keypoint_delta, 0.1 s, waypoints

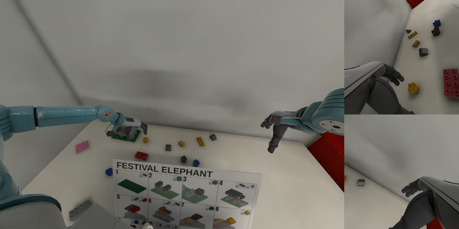R 344 326 263, 0 100 0, 40 0 92, 96, tips 15 -12 123, 21 106 124, 4 106 125. L -198 512 420, 0 100 0, -87 0 -50, 76, tips 15 -1 124, 24 -92 125, 6 -92 125. Base. Camera 586, 0 65 76, 100 0 0

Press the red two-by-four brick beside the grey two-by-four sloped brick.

R500500499 L522511442491500545508500453t501500500i500500500m500500500 B500500500
